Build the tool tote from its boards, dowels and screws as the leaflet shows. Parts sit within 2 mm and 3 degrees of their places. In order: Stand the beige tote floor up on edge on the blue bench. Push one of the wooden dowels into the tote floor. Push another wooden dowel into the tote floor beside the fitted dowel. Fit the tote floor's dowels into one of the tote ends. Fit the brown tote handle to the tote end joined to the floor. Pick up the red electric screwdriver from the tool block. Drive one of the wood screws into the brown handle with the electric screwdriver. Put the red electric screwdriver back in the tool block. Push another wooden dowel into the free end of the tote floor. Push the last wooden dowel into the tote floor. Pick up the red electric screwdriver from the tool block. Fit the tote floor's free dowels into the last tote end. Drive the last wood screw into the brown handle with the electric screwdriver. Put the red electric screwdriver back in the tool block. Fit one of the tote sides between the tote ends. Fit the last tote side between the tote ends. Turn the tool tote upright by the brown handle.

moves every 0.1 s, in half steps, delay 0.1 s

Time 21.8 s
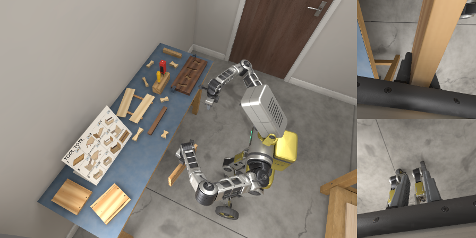C558 R562801466500600500544500590026e618760512 L519831382500600500578500437018e534748319

R502500501 B500500444
B500500438
B500500433
R502500501 L501496503 B500500429
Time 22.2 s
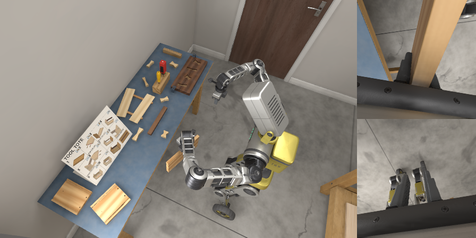C558 R577801478500600500559500581026e642760513 L520831403500600500565500424018e523748339

B500500425
B500500422
R502500501500502500500 B500500420
B500500419
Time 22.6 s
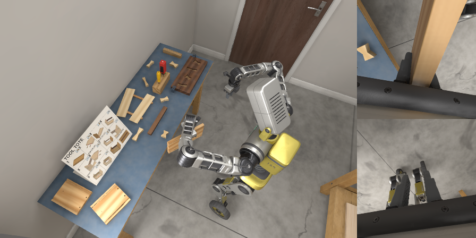C558 R600801488500600500576500565026e672760508 L527830429500600500546500411018e516748367

B500500419
B500500419
B500500420
B500500423
